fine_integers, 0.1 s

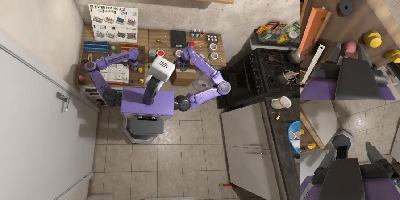R 380 -247 229, 0 0 -100, 0 -100 0, 94. L 467 133 34, -1 0 -100, -84 -54 0, 56. Base. Camera -183 57 1193, 28 -8 -96, 5 -99 10
38038,-24652,22903,31405,-55,41,9400,46696,13279,3437,27563,-15034,-76,5600,0,0,0

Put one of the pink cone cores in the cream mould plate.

38026,-24654,22912,31405,-53,47,9400,46742,13296,2516,27574,-15028,-36,5600,4,0,4
